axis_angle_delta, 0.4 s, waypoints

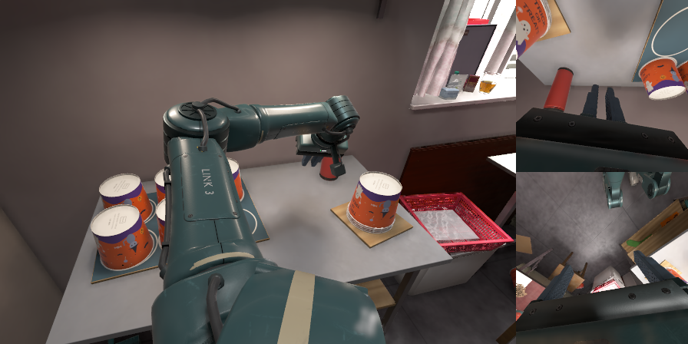R 317 -269 1006, 0 0 -100, 0 100 0, 110. L 639 254 860, 47 25 -85, -31 94 11, 14. Base. Camera 7 215 1259, 79 23 -57, 28 -96 0

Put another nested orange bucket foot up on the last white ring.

right position: 0.0 0.0 -0.1; rotation: 0.81 0.55 0.20 0.1
left position: 1.3 -14.5 -2.2; rotation: -0.05 -0.02 -1.00 13.4
base: 0.0 0.0 0.0
